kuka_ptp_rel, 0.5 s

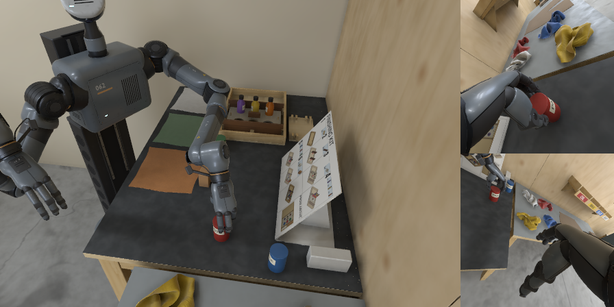R joints -5 36 58 133 -117 115 173, 337 -401 1067, 0 0 -100, 100 0 0, 96, tips 17 -13 122, 29 106 123, 6 107 125, -18 107 121. L joints 67 27 -70 80 50 -54 37, 665 -72 898, 1 0 -100, -83 56 -1, 45, tips 16 -15 123, 26 -76 124, 6 -76 124, -13 -41 60. Torso joints 641. Base. Camera 1054 -528 1679, -47 61 -64, 78 62 1

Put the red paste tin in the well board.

L: PTP_REL {A1 2.18, A2 1.51, A3 1.61, A4 2.34, A5 2.29, A6 -2.92, A7 -0.16}
L: GRIP(29.6)
L: SET_ring({ring_x -0.1, ring_y -1.0, ring_z -3.4})
